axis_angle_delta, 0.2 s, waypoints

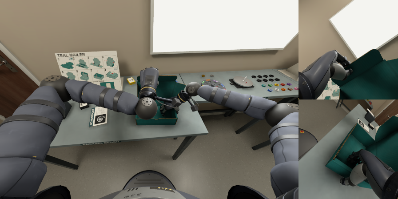R 489 -133 870, 2 -6 -100, -3 100 -6, 63, tips 15 7 125, 21 86 126, 3 86 126, -12 86 121, -27 88 109. L 539 -23 1120, 81 -7 -59, -58 5 -81, 0, tips 16 -40 124, 22 -53 125, 4 -52 124, -13 -51 123, -28 -56 109. Base. Head 0 48. Camera 123 1 1411, 67 0 -74, 0 -100 0

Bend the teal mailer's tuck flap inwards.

right position: 0.1 -0.6 -1.5; rotation: -0.95 0.30 -0.10 2.4; gripper: 5.0; thumb: 0.1 1.3 -0.1; index: 0.0 -0.6 -0.1; middle: 0.1 -0.4 -0.1; ring: 0.0 -0.5 0.0; little: 0.0 -0.6 0.0
left position: -0.2 -0.1 -2.0; rotation: -0.13 -0.99 0.00 1.9; thumb: 0.2 -2.3 -1.1; index: -0.2 1.5 -0.7; middle: 0.0 0.6 -0.3; ring: 0.2 0.8 -0.4; little: 0.0 0.3 -0.1
